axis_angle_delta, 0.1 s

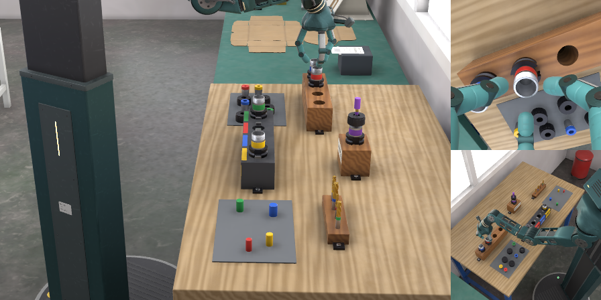R 452 -449 154, 0 0 -100, -94 35 0, 43, tips 0 -30 152, 26 15 152, -26 15 153. Base. Camera -1470 -1361 849, 76 49 -42, 54 -84 -1

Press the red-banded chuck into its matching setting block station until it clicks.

position: 0.0 -0.1 -1.0; rotation: -0.61 -0.79 -0.04 0.1; gripper: 4.3; thumb: 0.0 0.0 0.0; index: 0.0 -0.1 0.0; middle: 0.0 0.0 0.0
base: 0.0 0.0 0.0
